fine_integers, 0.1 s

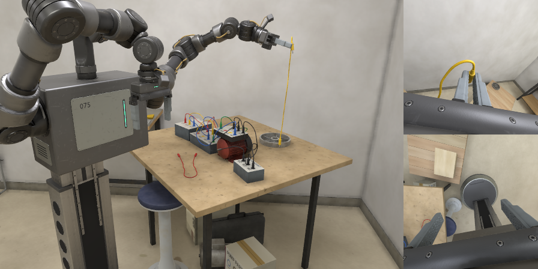R 312 54 422, 0 0 -100, 0 -100 0, 110. L 377 760 606, 95 15 -26, 19 -97 12, 10. Base. Camera 1045 -537 709, -63 70 -34, 74 67 0
31188,5429,42191,-31415,-16,-11,11000,37700,75961,60598,-24583,-3518,-18936,992,0,0,0

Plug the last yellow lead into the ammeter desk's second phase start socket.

31205,5426,42190,-31411,-16,-8,11000,37747,76354,61561,-23813,-2782,-18225,49,10,0,-4
